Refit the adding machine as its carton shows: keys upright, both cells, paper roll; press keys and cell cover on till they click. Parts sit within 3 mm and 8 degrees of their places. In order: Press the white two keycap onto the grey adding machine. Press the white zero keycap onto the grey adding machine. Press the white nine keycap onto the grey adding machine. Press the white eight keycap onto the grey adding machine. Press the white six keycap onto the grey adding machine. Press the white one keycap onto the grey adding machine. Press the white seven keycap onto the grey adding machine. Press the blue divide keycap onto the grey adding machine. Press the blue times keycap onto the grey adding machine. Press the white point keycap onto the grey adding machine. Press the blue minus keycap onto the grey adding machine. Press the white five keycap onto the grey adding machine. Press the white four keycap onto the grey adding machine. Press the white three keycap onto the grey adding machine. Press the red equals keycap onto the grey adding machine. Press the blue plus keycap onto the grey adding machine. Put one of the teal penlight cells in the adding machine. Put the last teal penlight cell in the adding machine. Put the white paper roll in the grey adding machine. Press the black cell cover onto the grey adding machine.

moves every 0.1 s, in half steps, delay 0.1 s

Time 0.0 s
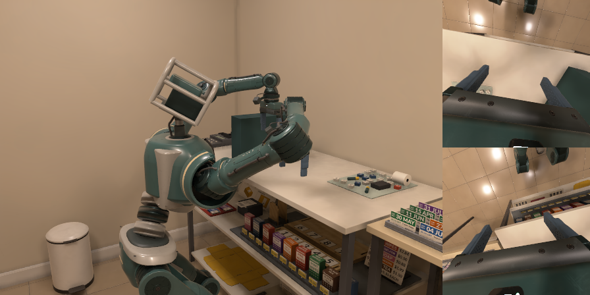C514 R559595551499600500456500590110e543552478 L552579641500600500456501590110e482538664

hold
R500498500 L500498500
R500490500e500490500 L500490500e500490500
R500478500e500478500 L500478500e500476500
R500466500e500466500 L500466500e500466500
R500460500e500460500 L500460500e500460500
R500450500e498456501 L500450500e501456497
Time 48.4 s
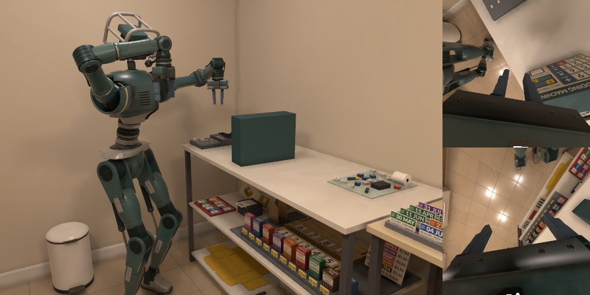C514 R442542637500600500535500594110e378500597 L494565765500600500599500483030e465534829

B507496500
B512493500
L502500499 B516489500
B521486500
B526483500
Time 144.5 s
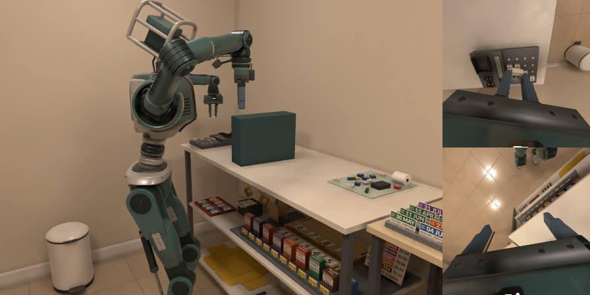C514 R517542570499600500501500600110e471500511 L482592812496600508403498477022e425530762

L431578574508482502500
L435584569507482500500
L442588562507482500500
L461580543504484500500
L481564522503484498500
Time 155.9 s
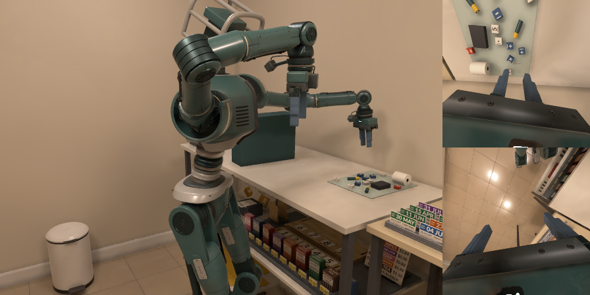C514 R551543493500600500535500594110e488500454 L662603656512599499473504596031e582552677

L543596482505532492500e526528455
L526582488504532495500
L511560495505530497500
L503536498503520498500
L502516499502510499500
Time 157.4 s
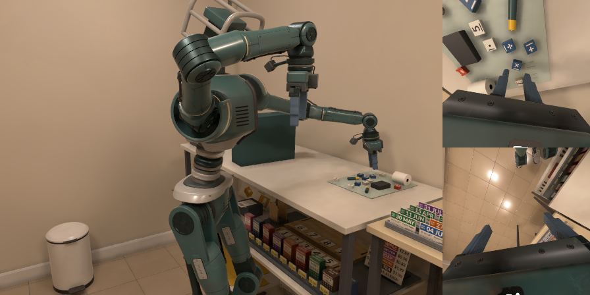C514 R551543493500600500535500594110e488500454 L669625653516599499504500600031e588560667

hold
L499518498
L499534498
L499540498
L500534500500502500500
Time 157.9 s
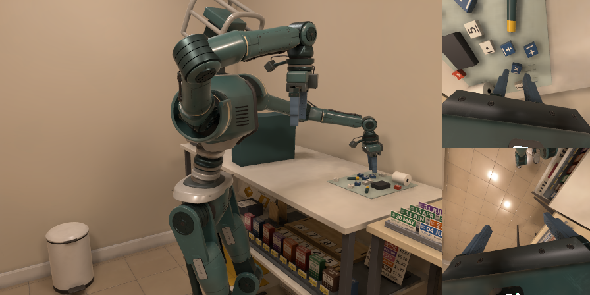C514 R551543493500600500535500594110e488500454 L669630653516599499504500600031e588562666

L498526501
L500518500
L502510499
L500506500
hold
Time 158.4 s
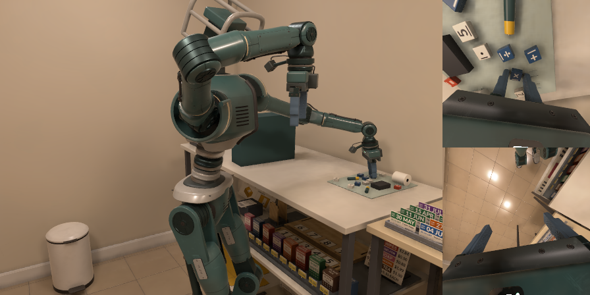C514 R551543493500600500535500594110e488500454 L669635653516599499505500600031e588564664

hold
hold
L500500500500500500482
hold
hold
hold
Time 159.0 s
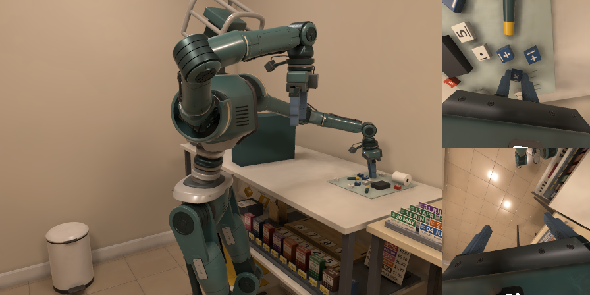C514 R551543493500600500535500594110e488500454 L669635653516599499505500600022e588564664

hold
hold
L500486500
L500468500
L495440503
L486418504501504502500
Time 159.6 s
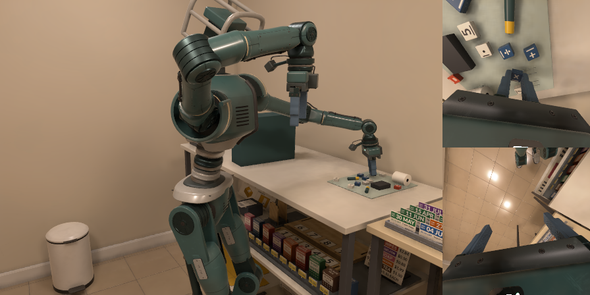C514 R551543493500600500535500594110e488500454 L669629653516599499505500600021e587562667

L467396511502524503500
L449386516506544506500
L432386524509556506500
L422390526507558507500e453446565
L414396528507558507500
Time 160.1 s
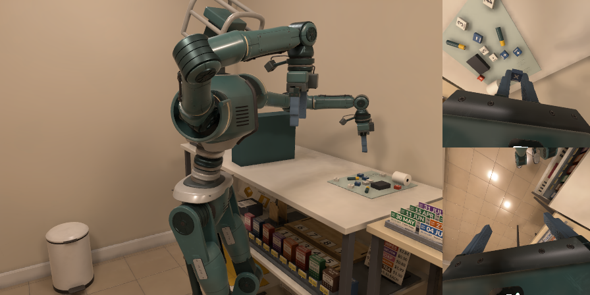C514 R551543493500600500535500594110e488500454 L657603657513599500536496593021e580553679

L410400530506560510500
L406404531506560510500
L402408531505558511500
L402414531504558510500
L408420530502560511500
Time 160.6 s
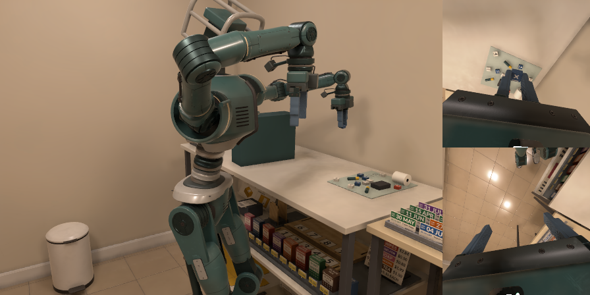C514 R551543493500600500535500594110e488500454 L632577665505600500579496562021e565541694

L426438525501560509500
L445456518502556506500
L470476509500536504500
hold
hold
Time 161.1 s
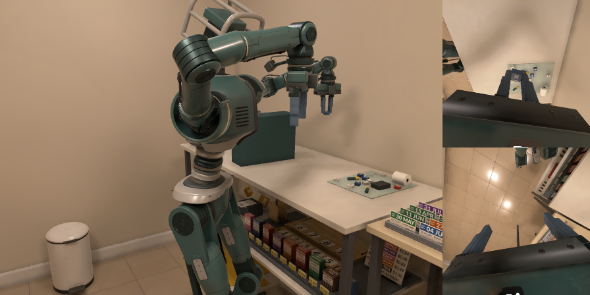C514 R551543493500600500535500594110e488500454 L617564670500600500597500523021e554537699

hold
B499500500
B497502500
B492505500
B485509500
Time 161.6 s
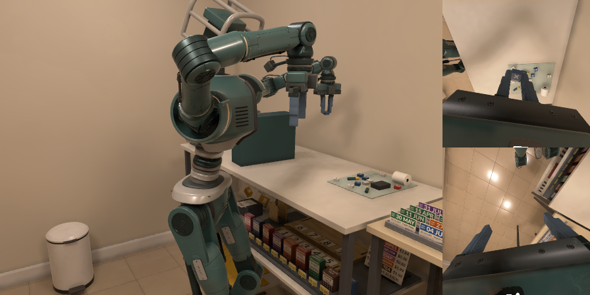C514 R551543494500600500535500594110e488500454 L617564671499600500597501523021e554537699

B478513500
L498500504499500498500 B472516500
B467519501
B462522501
B458526500
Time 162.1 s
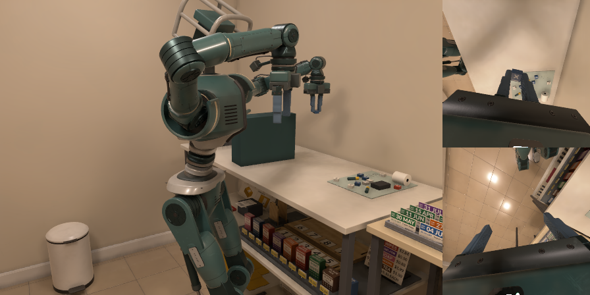C514 R541543506499600501535500594110e479500465 L607564683500600500597500524021e545537711

B453528500
B449530500
B445532501
B442534501
B440536501
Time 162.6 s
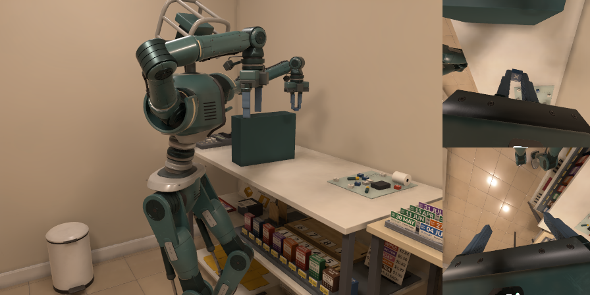C514 R522543531500600500535500594110e460500489 L587564708500600500597500524021e526537734

B439537500
B438537500
B437537501
B437537501
B437537501
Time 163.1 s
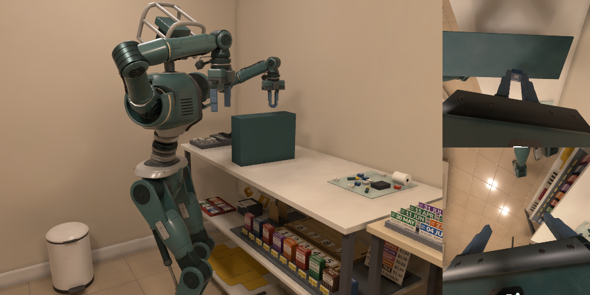C514 R498543561500600500535500594110e437500519 L563564739500600500597500524021e502537764

B438536500
B441535500
B444534500
B447532501
B450529501
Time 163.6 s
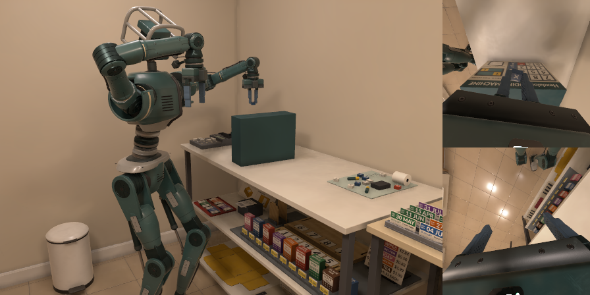C514 R475542590500600500535500594110e414500548 L540564767500600500597500524021e478537794

B454527501
B459524500
B464521500
B470518500
B475515500
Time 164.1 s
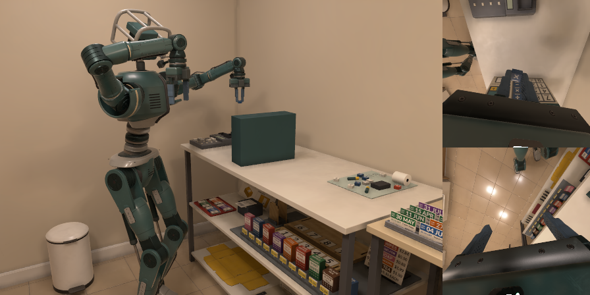C514 R458542611500600500535500594110e396500569 L523565788500600500597500524021e461537815

B481511500
B487507500
B494504500
hold
hold
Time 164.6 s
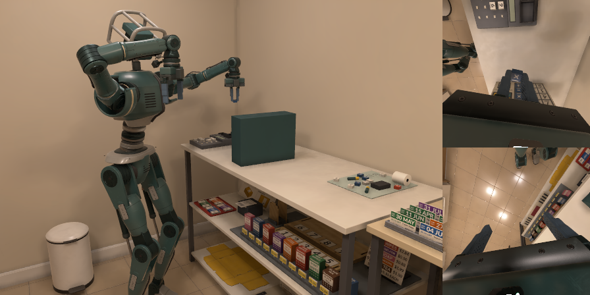C514 R453542617500600500535500594110e390500577 L518564795500600500597500524021e454537823

hold
hold
hold
hold
L497504502500504500500
L480520510499520503500
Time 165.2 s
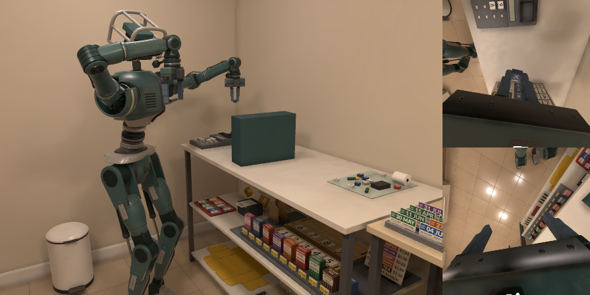C514 R453543617500600500535500594110e390500577 L518565795500600500597500524021e454537823

L463540521498538504500
L448560530496546505500
L438572537494550506500
L434578537494550506500
L434580537494548506500
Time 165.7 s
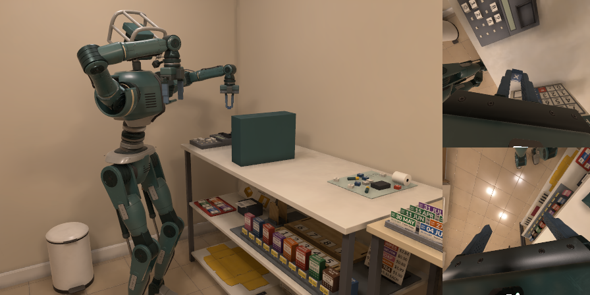C514 R453543617500600500535500594110e390500577 L508576801496600498600504492021e440532827

L435580536492548505500e437484504
L438582537492550505500e449488501
L441584535492550503500e460492499
L444586531492548503500e467496500
L450588529492548503500
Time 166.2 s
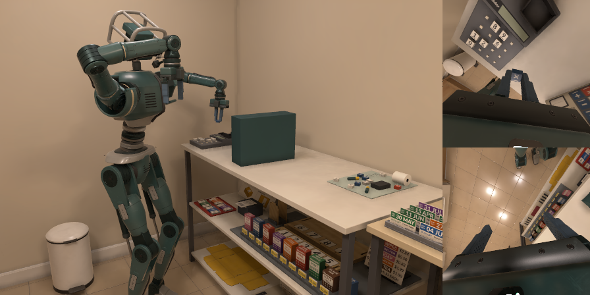C514 R453543617500600500535500594110e390500577 L489601811489599494583506445021e423528828

L456590528492548503500
L470582519493548500500
L482566509493546497500
L493542504496530498500
L500522500499514498500
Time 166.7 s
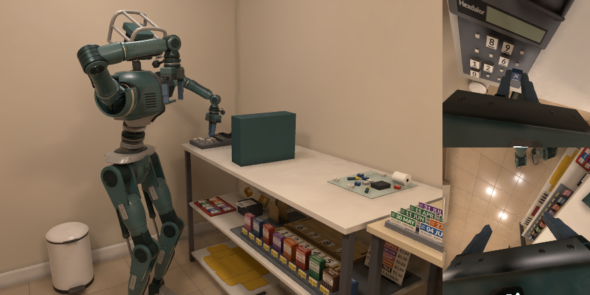C514 R453543617500600500535500594110e390500577 L480620816486599492556502417021e424528828

L502510499
hold
hold
hold
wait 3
L503472493501480502500
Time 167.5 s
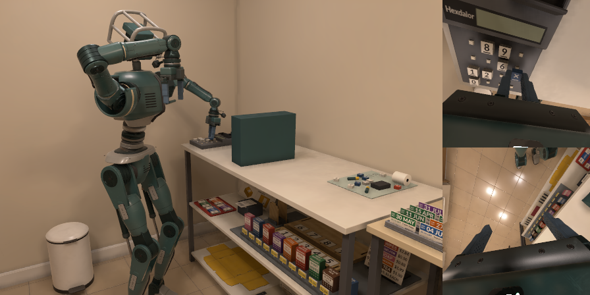C514 R453543617500600500535500594110e390500577 L480624816486599493551501414021e426529828

L505442482506460501500
L514418458508452502500e480492498
L522406434508452502500e488496500
L529406418507452500500e506502501
L532412409506450498500e523506502
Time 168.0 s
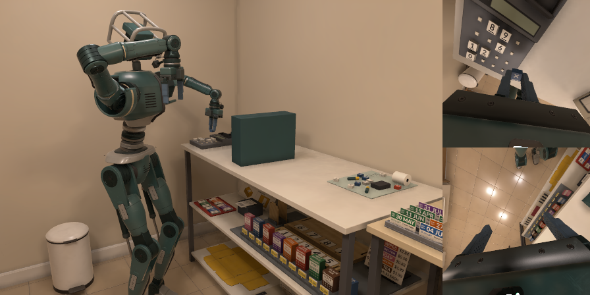C514 R453543617500600500535500594110e390500577 L484605806488599494578505438021e423527828

L534418400508450497500e544514503
L535422398508450497500e564520500
L536428395506452498500e585530496
L537432394505452497500e600538489
L539432393504450495500
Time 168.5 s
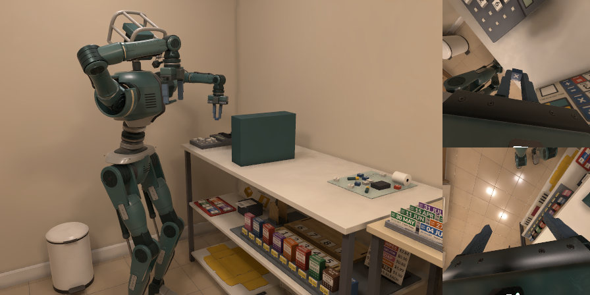C514 R453542617500600500535500594110e390500577 L492586782493600496597506475021e436531828

L538434391504450495500
L538436391504450495500
L537442397504450495500
L529454418502450496500
L519468441501452497500
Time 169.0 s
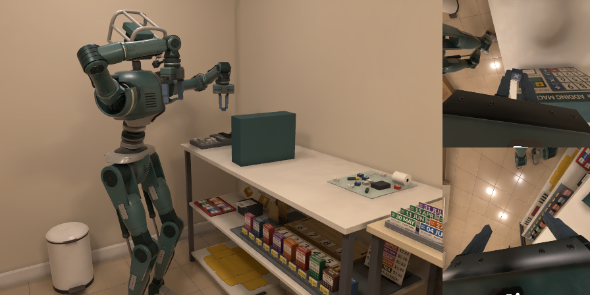C514 R453543617500600500535500594110e390500577 L503567752499600499597501524021e473541812

L510484470499470498500
L504494491500488500500
hold
hold
hold
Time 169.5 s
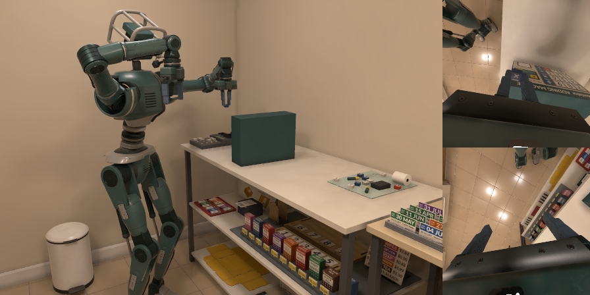C514 R453543617500600500535500594110e390500577 L505564746500600500591500541021e478541808

hold
L500502500
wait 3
B502499499
B507498498
B514495495
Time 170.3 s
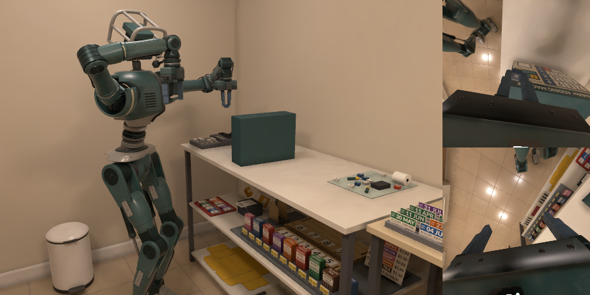C514 R453542617500600500535500594110e391500576 L505564746500600500591500541021e479541807

L503502498 B521492492
B528489490
B535487488
B541485485
B546482483
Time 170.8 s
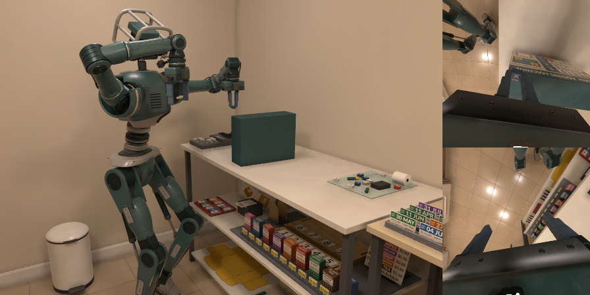C514 R460542607500600500537500593110e396500569 L516564734500600500592500538021e491541797

B551480481
B556478479
B561477478
B564476477
B566475476
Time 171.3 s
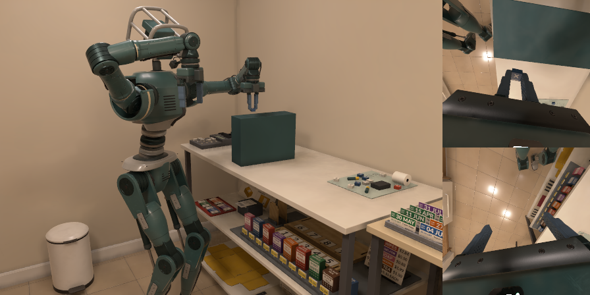C514 R477542579500600500545500589110e412500543 L543564701500600500595500531021e526541762

B567473475
B567473475
B568473475
B567474475
L500500500 B566475475
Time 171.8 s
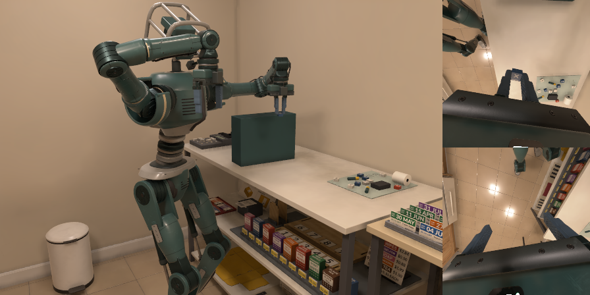C514 R492543548500600500552500585110e423500521 L568564665500600500597500523021e553541731

B563476476
B561476478
B557478479
B553480481
B547482483
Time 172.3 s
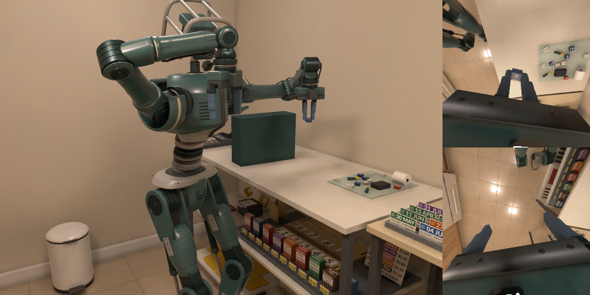C514 R505543516500600501559500581110e433500495 L591564625500600500599500514021e582541693

B542484485
B536486486
B529489489
B522492492
B515494494
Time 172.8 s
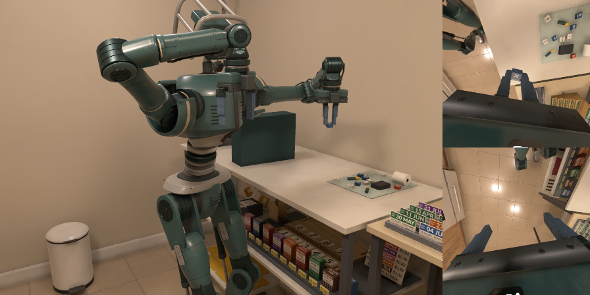C514 R512543493500600501564500577110e439500476 L604565597499600500600500508021e599541664

B509497497
hold
hold
hold
hold
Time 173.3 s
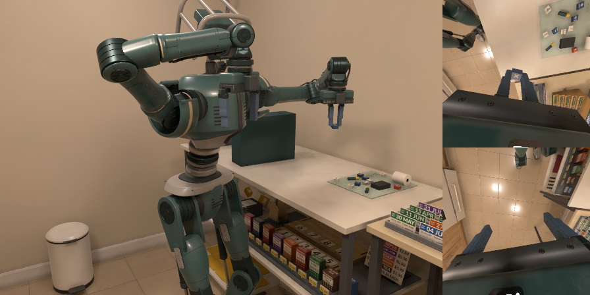C514 R513543491500600501564500576110e440500474 L606565594500600500600500508021e601541662

hold
hold
hold
L519512519499482498500
L541526538501464497500
